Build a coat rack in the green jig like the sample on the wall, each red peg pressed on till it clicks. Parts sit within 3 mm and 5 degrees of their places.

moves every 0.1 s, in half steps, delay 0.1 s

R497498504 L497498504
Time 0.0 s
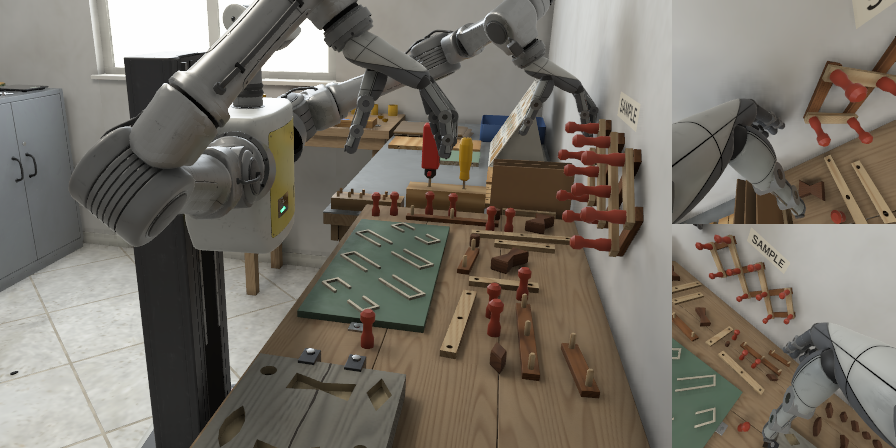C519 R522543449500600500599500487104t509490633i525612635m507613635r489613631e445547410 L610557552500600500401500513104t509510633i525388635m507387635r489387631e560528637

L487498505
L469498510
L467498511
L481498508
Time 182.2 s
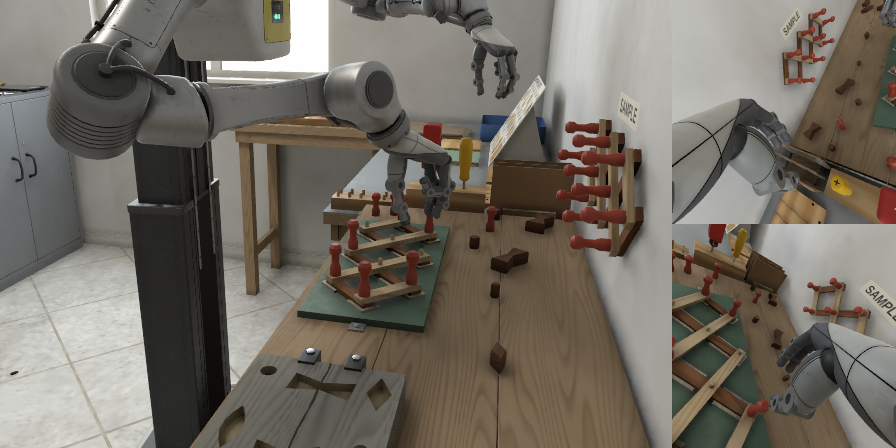C519 R535575482507600500584494554042t514522634i526580636m507580635r489543571e433526423 L589544607500600500439500580046t513480634i526418635m506419635r489457571e523493699

R564496604499518503500
R565514608501518502500
R563520609501518502500
R562520607501518502500
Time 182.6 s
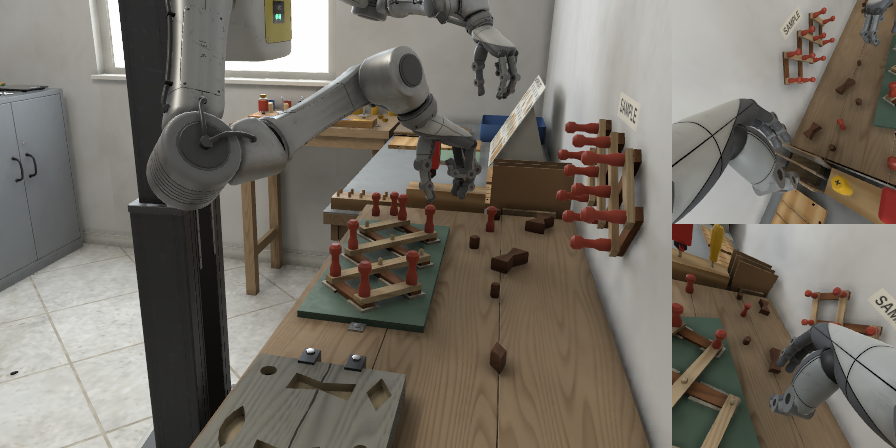C519 R549575504505600500591496542042t514522634i526580636m507580635r489543571e455547439 L589544607500600500440500580046t513480634i526418635m506419635r489457571e523493699

R564520607501518502500
R564522607501518502500
R563522605501518502500
R562522603500518500500
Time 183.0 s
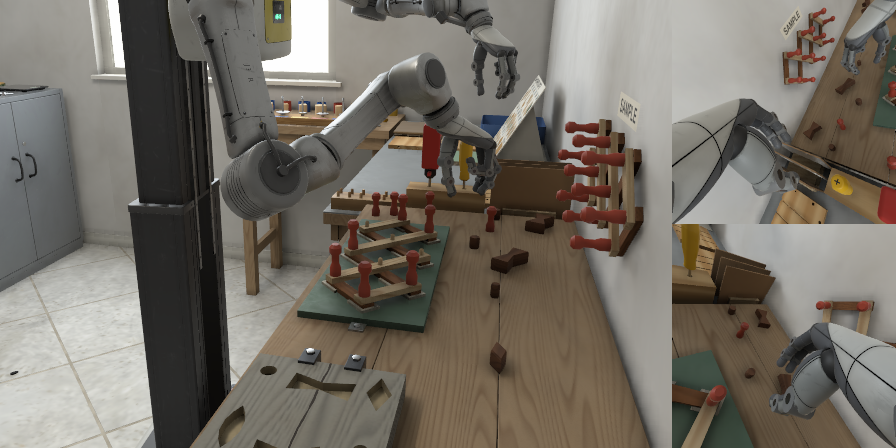C519 R563580528502600500596498529042t514522634i526580636m507580635r489543571e474560463 L589544608500600500440500580046t513480634i526418635m506419635r489457571e523493699

R561522601500516500500
R558522596502514499500e568494581
R551524584502512499500e579474542
R543526568502510499500e581464511
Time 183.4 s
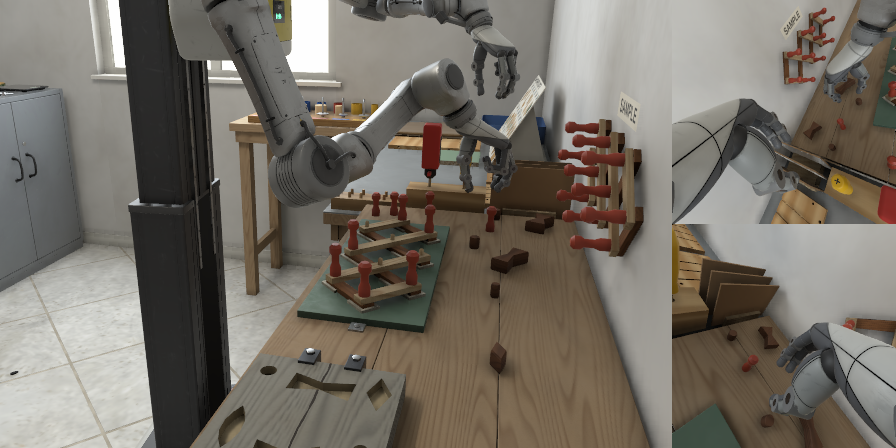C519 R576585550501600499598500518042t514522634i526580636m507580635r489543571e489562485 L589544608500600500440500580046t513480634i526418635m506419635r489457571e523493699

R534528550503508501500e567468507
R522528533e539482513
R512526518e515494515
R505518509
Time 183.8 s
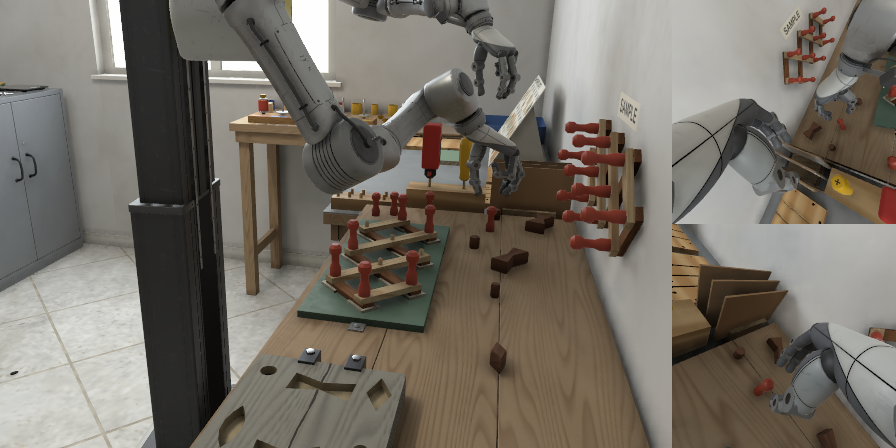C519 R583591560500600500599500513042t514522634i526580636m507580635r489543571e503556489 L590544607500600500440500580046t513480634i526418635m506419635r489457571e523493699

R501508502
hold
hold
hold
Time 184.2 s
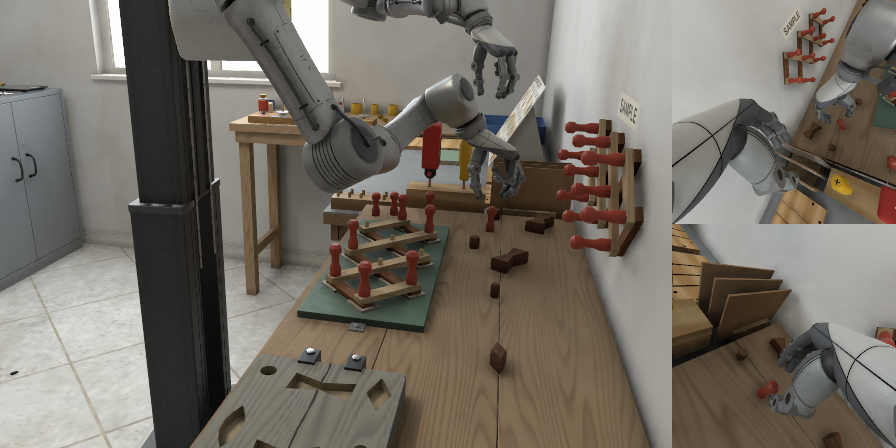C519 R584592561500600500599500513042t514522634i526580636m507580635r489543571e503557490 L589544608500600500440500580046t513480634i526418635m506419635r489457571e523493699

hold
hold
R498498496
R497498495
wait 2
